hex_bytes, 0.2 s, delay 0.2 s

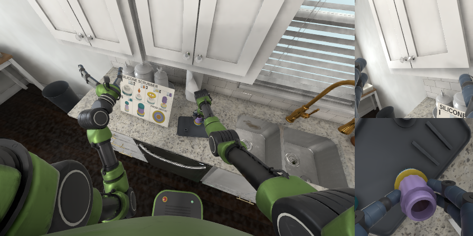R 158 842 535, -13 98 18, -62 -22 75, 36, tips 0 -24 143, 12 26 146, -12 31 146. L -318 381 489, -39 -21 90, 83 34 44, 126, tips 0 75 145, 12 -74 147, -12 -74 147. Base. Head 5 57. Camera 1828, 0 84 54, 100 0 0

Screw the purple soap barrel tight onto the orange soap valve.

8018058078126F4CC5D4C800800800800800800800800800800800800800800800000800800800800800800800800800800800800800800
